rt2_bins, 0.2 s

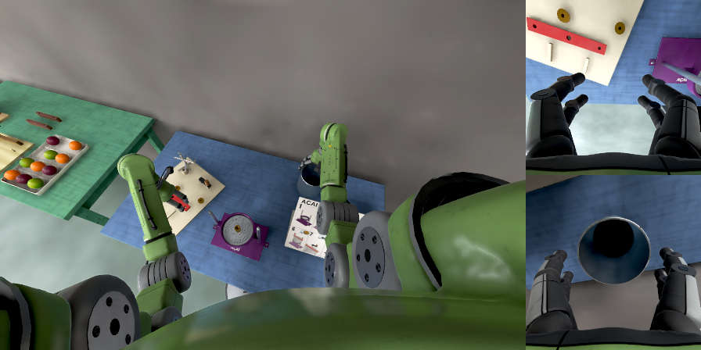R 499 -358 159, 0 0 -100, 65 76 0, 126, tips 18 -74 147, 18 74 146, -18 74 146, -18 -74 146. L 455 278 211, 0 0 -100, -50 -87 0, 81, tips 18 48 147, 18 -48 147, -18 -48 147, -18 48 147. Base. Camera 99 -15 910, 50 -11 -86, -21 -98 0

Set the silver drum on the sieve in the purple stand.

0 127 127 128 128 128 128 0 128 128 128 128 128 128 128 128 128 128 128 128 128 128 128 128 128 128 92 128 128 128 128 128 128 128 128 128 128 128 128 128 128 128
